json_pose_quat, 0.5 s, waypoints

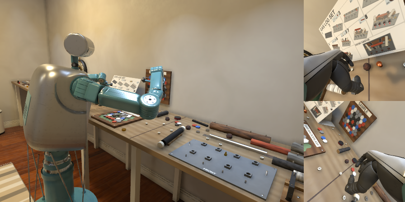R 582 -222 189, 4 2 -100, 88 48 4, 23, tips 17 21 106, 16 73 107, 6 44 74. L 525 441 89, 3 3 -100, -70 -71 -4, 22, tips 16 -21 107, 17 -73 108, 7 -43 74. Base. Camera -157 -1073 446, 60 76 -22, 79 -61 5
{"right": {"position": [0.582, -0.222, 0.189], "rotation": [0.011, 0.512, 0.859, 0.020], "gripper": 0.023, "thumb": [0.017, 0.021, 0.106], "index": [0.016, 0.073, 0.107], "middle": [0.006, 0.044, 0.074]}, "left": {"position": [0.525, 0.441, 0.089], "rotation": [0.019, -0.925, 0.380, -0.009], "gripper": 0.022, "thumb": [0.016, -0.021, 0.107], "index": [0.017, -0.073, 0.108], "middle": [0.007, -0.043, 0.074]}, "base": [0.000, 0.000, 0.000]}

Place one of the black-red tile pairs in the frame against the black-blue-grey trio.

{"right": {"thumb": [0.017, 0.020, 0.107]}, "left": {"position": [0.536, 0.595, 0.078], "rotation": [0.023, -0.989, 0.147, -0.004], "index": [0.016, -0.073, 0.108], "middle": [0.007, -0.043, 0.073]}}
